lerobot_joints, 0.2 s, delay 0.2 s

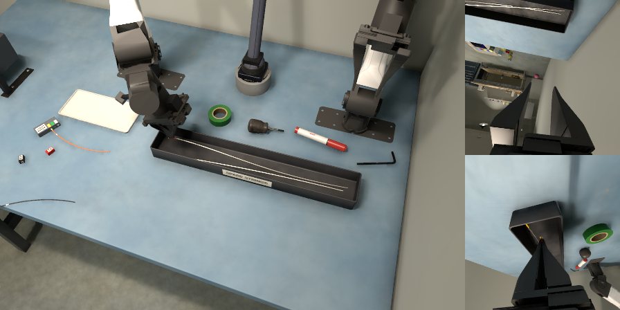R joints 34 -3 122 47 70 -53, 282 -121 857, 0 41 -91, -100 1 1, 1. L joints 2 -46 103 76 88 0, 212 288 1073, 72 -6 -69, 6 100 -2, 39. Camera 768 251 1592, -53 -23 -82, -34 94 -4
{"right_j1.pos": 33.7, "right_j2.pos": -2.9, "right_j3.pos": 121.9, "right_j4.pos": 46.9, "right_j5.pos": 69.9, "right_j6.pos": -53.0, "right_grip.pos": 2, "left_j1.pos": 2.5, "left_j2.pos": -45.5, "left_j3.pos": 102.7, "left_j4.pos": 76.2, "left_j5.pos": 88.4, "left_j6.pos": 0.5, "left_grip.pos": 52}

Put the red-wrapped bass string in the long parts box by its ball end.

{"right_j1.pos": 35.5, "right_j2.pos": 1.3, "right_j3.pos": 124.1, "right_j4.pos": 43.5, "right_j5.pos": 74.0, "right_j6.pos": -52.6, "right_grip.pos": 0, "left_j1.pos": 2.5, "left_j2.pos": -45.5, "left_j3.pos": 102.7, "left_j4.pos": 76.2, "left_j5.pos": 88.4, "left_j6.pos": 0.5, "left_grip.pos": 52}
